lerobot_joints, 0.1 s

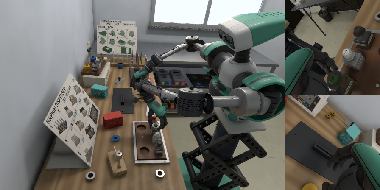R joints 81 85 -85 123 55 -54 50, 478 -318 110, 0 0 -100, 100 -1 0, 30, tips 15 24 124, 24 69 126, 6 69 125, -10 40 66, -22 39 59. L joints 99 8 -108 78 115 -105 -147, 408 28 83, 1 2 -100, 81 -58 0, 37, tips 17 -20 124, 24 -72 125, 6 -72 125, -10 -43 56, -22 -42 51. Torso joints 237. Base. Camera 587 791 751, -11 -84 -53, -99 8 7
{"right_j1.pos": 81.1, "right_j2.pos": 85.0, "right_j3.pos": -85.3, "right_j4.pos": 122.7, "right_j5.pos": 54.5, "right_j6.pos": -53.7, "right_j7.pos": 50.2, "right_grip.pos": 31, "right_thumb_x.pos": 15.3, "right_thumb_y.pos": 24.0, "right_thumb_z.pos": 124.3, "right_index_x.pos": 23.6, "right_index_y.pos": 69.3, "right_index_z.pos": 125.8, "right_middle_x.pos": 5.9, "right_middle_y.pos": 69.0, "right_middle_z.pos": 124.7, "right_ring_x.pos": -10.1, "right_ring_y.pos": 40.3, "right_ring_z.pos": 66.1, "right_little_x.pos": -21.6, "right_little_y.pos": 39.2, "right_little_z.pos": 59.4, "left_j1.pos": 99.1, "left_j2.pos": 7.9, "left_j3.pos": -108.4, "left_j4.pos": 77.7, "left_j5.pos": 114.7, "left_j6.pos": -104.6, "left_j7.pos": -147.2, "left_grip.pos": 39, "left_thumb_x.pos": 16.5, "left_thumb_y.pos": -20.2, "left_thumb_z.pos": 124.4, "left_index_x.pos": 24.0, "left_index_y.pos": -72.2, "left_index_z.pos": 125.5, "left_middle_x.pos": 6.2, "left_middle_y.pos": -72.3, "left_middle_z.pos": 125.1, "left_ring_x.pos": -10.0, "left_ring_y.pos": -43.5, "left_ring_z.pos": 55.6, "left_little_x.pos": -21.8, "left_little_y.pos": -41.6, "left_little_z.pos": 50.5, "t1.pos": 236.7, "forward.pos": 0.0, "left.pos": 0.0, "turn_left.pos": 0.0}

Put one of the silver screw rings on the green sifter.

{"right_j1.pos": 81.3, "right_j2.pos": 85.1, "right_j3.pos": -85.2, "right_j4.pos": 122.9, "right_j5.pos": 54.6, "right_j6.pos": -53.9, "right_j7.pos": 50.1, "right_grip.pos": 32, "right_thumb_x.pos": 15.4, "right_thumb_y.pos": 24.0, "right_thumb_z.pos": 124.3, "right_index_x.pos": 23.6, "right_index_y.pos": 69.3, "right_index_z.pos": 125.8, "right_middle_x.pos": 5.9, "right_middle_y.pos": 69.1, "right_middle_z.pos": 124.7, "right_ring_x.pos": -10.2, "right_ring_y.pos": 39.7, "right_ring_z.pos": 65.9, "right_little_x.pos": -20.9, "right_little_y.pos": 39.3, "right_little_z.pos": 59.0, "left_j1.pos": 97.9, "left_j2.pos": 13.5, "left_j3.pos": -106.6, "left_j4.pos": 76.9, "left_j5.pos": 123.1, "left_j6.pos": -97.5, "left_j7.pos": -127.8, "left_grip.pos": 49, "left_thumb_x.pos": 15.5, "left_thumb_y.pos": -15.2, "left_thumb_z.pos": 124.4, "left_index_x.pos": 24.0, "left_index_y.pos": -77.5, "left_index_z.pos": 125.5, "left_middle_x.pos": 6.2, "left_middle_y.pos": -78.3, "left_middle_z.pos": 125.1, "left_ring_x.pos": -10.0, "left_ring_y.pos": -41.5, "left_ring_z.pos": 59.6, "left_little_x.pos": -21.8, "left_little_y.pos": -40.6, "left_little_z.pos": 53.5, "t1.pos": 235.7, "forward.pos": 0.0, "left.pos": 0.0, "turn_left.pos": 0.0}
